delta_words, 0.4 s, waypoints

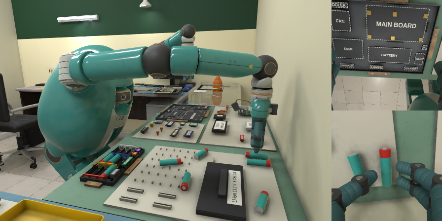R 276 276 668, -1 100 -1, 38 1 92, 24, tips 0 -21 145, 12 20 146, -12 20 146. L 117 123 1244, 0 100 0, -29 0 -96, 126, tips 0 75 145, 12 -74 147, -12 -74 147. Base. Camera 327, 0 24 97, 100 2 0

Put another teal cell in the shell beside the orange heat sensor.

R right 1 down 25 near 1 tipaway 0 close 1t500500500i500500500m500500500 L right 0 B500500500
